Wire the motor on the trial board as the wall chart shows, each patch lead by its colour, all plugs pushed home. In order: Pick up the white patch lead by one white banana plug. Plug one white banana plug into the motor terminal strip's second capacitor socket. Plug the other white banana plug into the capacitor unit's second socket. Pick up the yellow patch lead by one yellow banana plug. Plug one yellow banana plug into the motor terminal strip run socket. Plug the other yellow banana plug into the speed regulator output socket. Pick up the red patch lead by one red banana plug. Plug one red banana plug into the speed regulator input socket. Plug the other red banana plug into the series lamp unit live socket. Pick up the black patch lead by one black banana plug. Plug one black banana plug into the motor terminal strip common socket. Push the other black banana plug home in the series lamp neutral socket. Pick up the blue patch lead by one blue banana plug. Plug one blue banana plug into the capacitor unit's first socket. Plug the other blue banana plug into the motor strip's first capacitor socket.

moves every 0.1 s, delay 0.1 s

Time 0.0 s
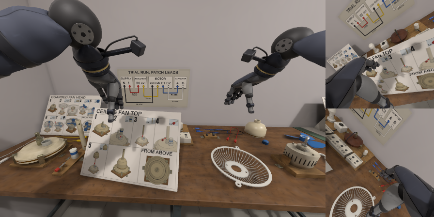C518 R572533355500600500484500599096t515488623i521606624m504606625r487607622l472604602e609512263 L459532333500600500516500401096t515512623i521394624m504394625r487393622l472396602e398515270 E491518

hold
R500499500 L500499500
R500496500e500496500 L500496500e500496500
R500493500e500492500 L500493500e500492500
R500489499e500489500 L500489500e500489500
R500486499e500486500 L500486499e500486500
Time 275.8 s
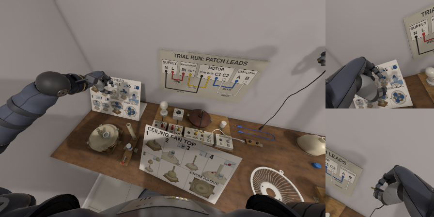C550 R639545342484595527518476595000t515537625i518558626m507545562r490543556l478542551e635551240 L435587351525592530499531405014t515474624i515433625m506456574r490460566l478461560e367580262 E500550

R468457501507491500500e497491512
R465460500507491500500
R463462500507491500500
R461464501506492500500
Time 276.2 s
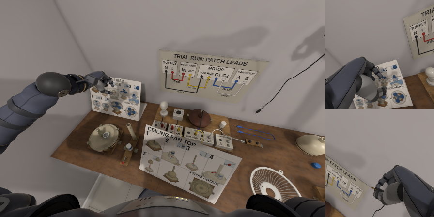C550 R625527342480592535505465594000t515537625i518558626m507545562r490543556l478542551e635548246 L435588351525592530499531405014t515474624i515433625m506456574r490460566l478461560e367580262 E500550

R459466501506492499500
R456469501506493498500
R454471500506494498500t504519493i501481493e494487516
R453474500506495497500
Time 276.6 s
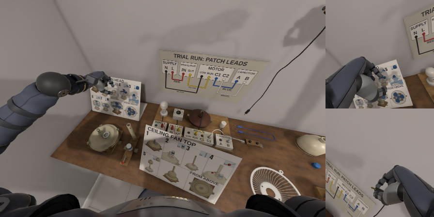C550 R606513343478589541493457590000t515537625i518558626m507545562r490543556l478542551e632544254 L435588351525592530499531405014t515474624i515433625m506456574r490460566l478461560e367580262 E500550

R452476500505496496500
R450479501504497495500
R449482502504498495500
R447484502503500494500e485479522
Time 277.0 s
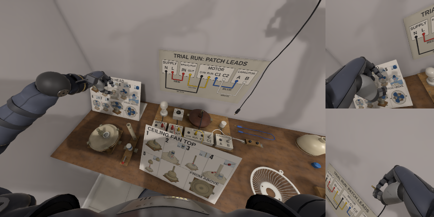C550 R585502343482587546486452586000t518537625i516558626m507545562r490543556l478542551e628538263 L435587351525592530499531405014t515474624i515433625m506456574r490460566l478461560e367580262 E500550

R446486501503501492500t500519493i503482493
R446489500502501491500
R445492501501502490500 L501500500
R445494503500504488500 L506501502501504503500
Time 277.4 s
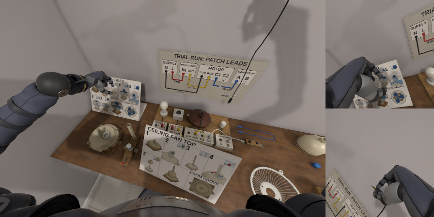C550 R562497344493587549481451585000t517537625i516558626m507545562r490543556l478542551e620528274 L435588351525592530499531405014t515474624i515433625m506456574r490460566l478461560e367580262 E500550

R446497504499505487500e461466523 L514501503503508507500
R450501504498506486500e460467519 L525501504505511511500
R458503502498506486500e461472516 L536502503506514513500
R469504502499504488500t499519493i503481493e468480512 L546501502507517515500
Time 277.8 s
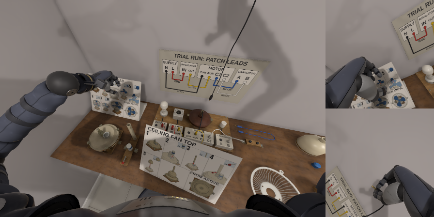C550 R540496346515587547478457588000t517537625i516558626m507545562r490543556l478542551e604513284 L443588353518593532483535408014t515474624i515433625m506456574r490460566l478461560e370582267 E500550

R480504502499502491500e477487507 L553500499507518516500
R492502501499501495500 L556499496507518515500
R499501500 L556498493508517514500
L554498490508516513500
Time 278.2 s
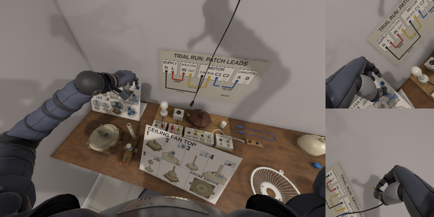C550 R533497346526586544476461589000t515537625i516559626m507545562r490543556l478542551e593507288 L465588352506592539451536421014t515474624i515433625m506456574r490460566l478461560e382586282 E500550

L553497488507515512500
L552497487507515511500
L552497485508515511500
L551497483508514511500
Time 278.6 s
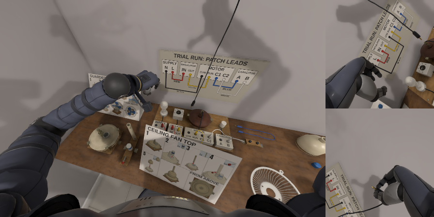C550 R532497346526586545476461589000t515537625i516559626m507545562r490543556l478542551e593507288 L488587347499587549428533439014t515474624i515433625m506456574r490460566l478461560e397587296 E500550

L551496482508514510500e538490524
L551496481508514510500
L550497480508514510500
Rt500518493i504480492 L549498479508515510500
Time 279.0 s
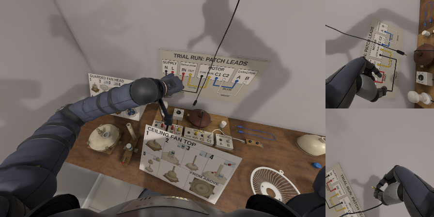C550 R532497346526586545476461589000t515537625i516559626m507545562r490543556l478542551e593507288 L511585340497580560412526460014t515474624i515433625m506456574r490460566l478461560e414583307 E500550

L548498478509515510500
L548499478510515510500
L547500478510516510500
L541501480509516510500
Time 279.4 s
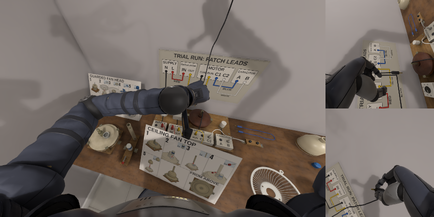C550 R532497346526586545476461589000t512537624i519558626m507545562r490543556l478542551e593507288 L532584330500570571402515484014t515474624i515433625m506456574r490460566l478461560e433579313 E500550

Rt505518493i500482492 L533502484508514510500
L522502490506511508500
Rt507518494 L513501495504509506500
L505501498502505503500
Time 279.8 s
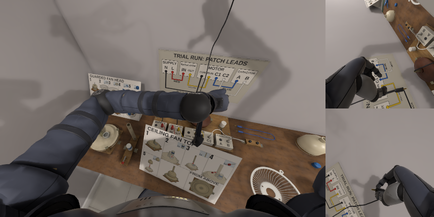C550 R532497346526586545476461589000t511537624i516558626m507545562r490543556l478542551e593507288 L545585325504562578400502504014t515474624i515433625m506456574r490460566l478461560e445573314 E500550

hold
hold
hold
hold
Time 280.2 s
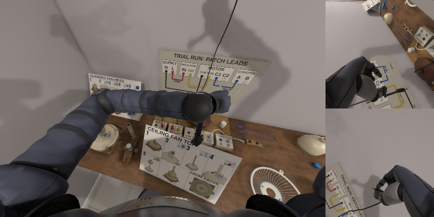C550 R532497346526586545476461589000t514536625i516558625m507545562r490543556l478542551e593507288 L546585325506562579400500507014t515474624i515433625m506456574r490460566l478461560e446572315 E500550

hold
hold
hold
hold
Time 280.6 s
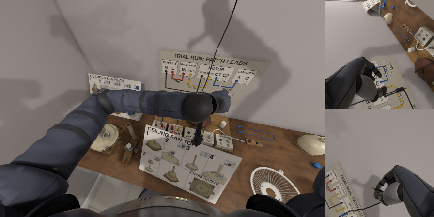C550 R532497346526586545476461589000t514536625i516558625m507545562r490543556l478542551e593507288 L546585325506562579400500507014t515474624i515433625m506456574r490460566l478461560e446572315 E500550

hold
hold
hold
hold
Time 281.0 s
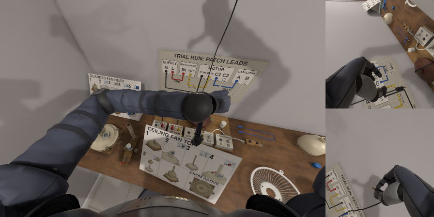C550 R532497346526586545476461589000t514536625i516558625m507545562r490543556l478542551e593507288 L546585325506562579400500507014t515474624i515433625m506456574r490460566l478461560e446572315 E500550

hold
hold
hold
hold
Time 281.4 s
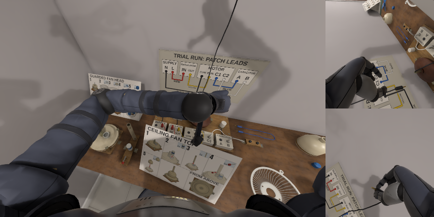C550 R532497346526586545476461589000t514536625i516558625m507545562r490543556l478542551e593507288 L546585325506562579400500507014t515474624i515433625m506456574r490460566l478461560e446572315 E500550

hold
Rt502520493i503483494
hold
hold
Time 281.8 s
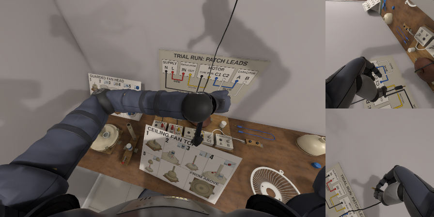C550 R532497346526586545476461589000t514537625i516558626m507545562r490543556l478542551e593507288 L546585325506562579400500507014t515474624i515433625m506456574r490460566l478461560e446572315 E500550

hold
Ri503481493
hold
hold
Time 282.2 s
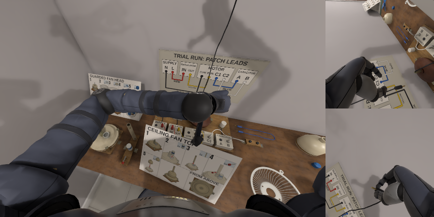C550 R532497346526586545476461589000t514537624i518559626m507545562r490543556l478542551e593507288 L546585325506562579400500507014t515474624i515433625m506456574r490460566l478461560e446572315 E500550

hold
hold
hold
Rt505518493
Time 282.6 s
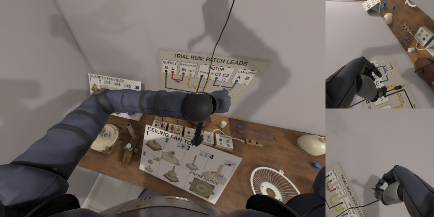C550 R532497346526586545476461589000t513538624i518559626m507545562r490543556l478542551e593507288 L546585325506562579400500507014t515474624i515433625m506456574r490460566l478461560e446572315 E500550

hold
hold
hold
hold
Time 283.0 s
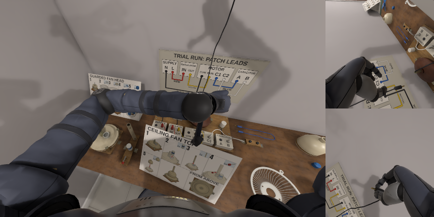C550 R532497346526586545476461589000t514538624i519559626m507545562r490543556l478542551e593507288 L546585325506562579400500507014t515474624i515433625m506456574r490460566l478461560e446572315 E500550

hold
hold
hold
hold
Rt505518493
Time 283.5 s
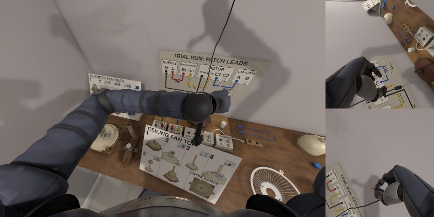C550 R532497346526586545476461589000t514538624i519559626m507545562r490543556l478542551e593507288 L546585325506562579400500507014t515474624i515433625m506456574r490460566l478461560e446572315 E500550

L499500502500502500500
L497499508499506501500e487493502
L494499515498510502500e479492502
L490500522498514502500
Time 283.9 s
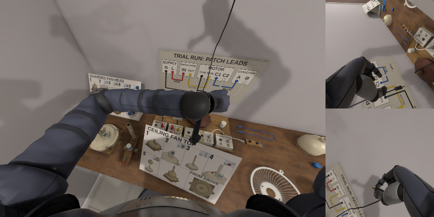C550 R532497346526586545476461589000t515537624i519559626m507545562r490543556l478542551e593507288 L546585326508562578401499511014t515474624i515433625m506456574r490460566l478461560e444571315 E500550

L486503525498517502500
L484508525498521502500
Rt505518493 L485514522498522500500
L487519516498521499500
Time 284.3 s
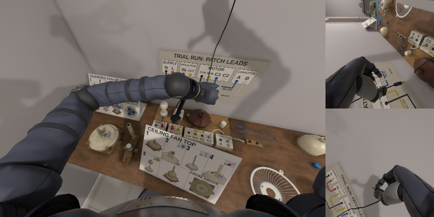C550 R532497346526586545476461589000t515537624i518559626m507545562r490543556l478542551e593507288 L541587336525565572407496536014t515474624i515433625m506456574r490460566l478461560e430568315 E500550

L491521511499520499500
L495521508500518499500
L498521506500516499500
L501519505500514499500
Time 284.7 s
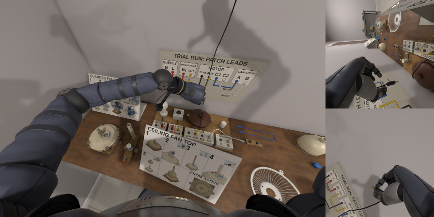C550 R532497346526586545476461589000t517537624i518559626m507545562r490543556l478542551e593507288 L538595341546565560421498562014t515474624i515433625m506456574r490460566l478461560e422571313 E500550

L503515505501511500500
L505510506501508500500
L505506504500505500500
hold
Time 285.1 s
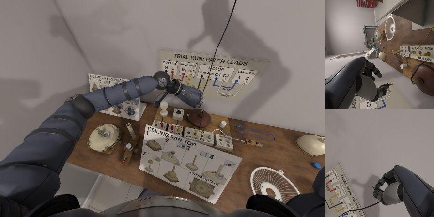C550 R532497346526586545476461589000t517537624i518559626m507545562r490543556l478542551e593507288 L539602343556565552433499574014t515474624i515433625m506456574r490460566l478461560e424577312 E500550

hold
L500499500
hold
L500500500
hold
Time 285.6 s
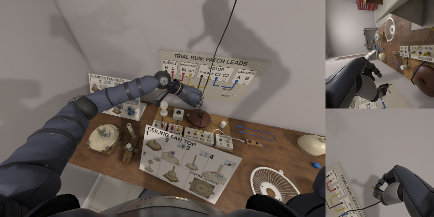C550 R532497346526586545476461589000t517537624i518559626m507545562r490543556l478542551e593507288 L540602344557565551434499575014t515474624i515433625m506456574r490460566l478461560e425578312 E500550

hold
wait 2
L504501504501501500500
L509501508
L512501509501500500500
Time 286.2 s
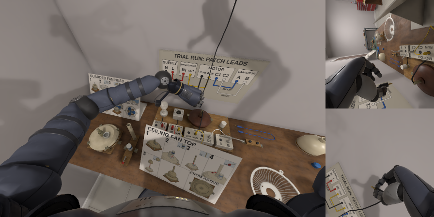C550 R532497346526586545476461589000t517537624i518559626m507545562r490543556l478542551e593507288 L541603345558564551435498576014t515474624i515433625m506456574r490460566l478461560e426578312 E500550

L512501509
L510501509501500500500
L508500507
L504500504
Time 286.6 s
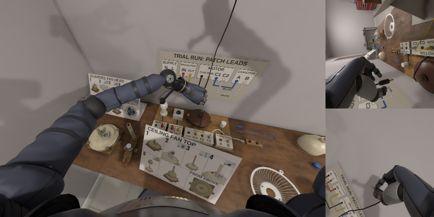C550 R532497346526586545476461589000t517537624i518559626m507545562r490543556l478542551e593507288 L546603349557564551435497576014t515474624i515433625m506456574r490460566l478461560e432578313 E500550

hold
hold
Lt500497500i500504500
Lt500496500i500505500
Li500505500
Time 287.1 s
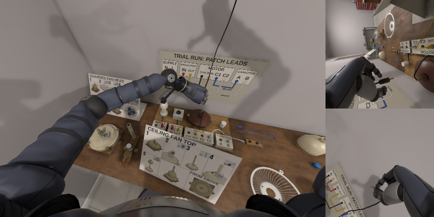C550 R532497346526586545476461589000t517537624i518559626m507545562r490543556l478542551e593507288 L547603350557564551435497576012t515472624i515434625m506456574r490460566l478461560e434578313 E500550

Lt500497500i500505500
Lt500497500i500505500
Li500505500
Lt500497500i501505500
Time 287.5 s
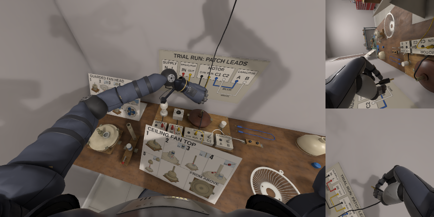C550 R532497346526586545476461589000t517537624i518559626m507545562r490543556l478542551e593507288 L547603350557564552435497576005t515468624i516441626m506456574r490460566l478461560e434578313 E500550

Lt500497500i501505500
Lt500497501i501506500
Lt500496500i500506499
Lt500497499
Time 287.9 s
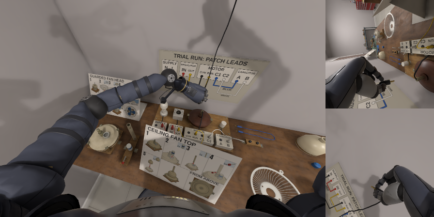C550 R532497346526586545476461589000t517537624i518559626m507545562r490543556l478542551e593507288 L547603350557564552435497576000t515465625i517446626m506456574r490460566l478461560e434578313 E500550

Lt501490497i502511496m500500498r500500498l501499498
Lt502485495i503515494m501500497r500500497
Lt502484494i503516493r500500497l501500497
Lm500500497r500500497l500500498
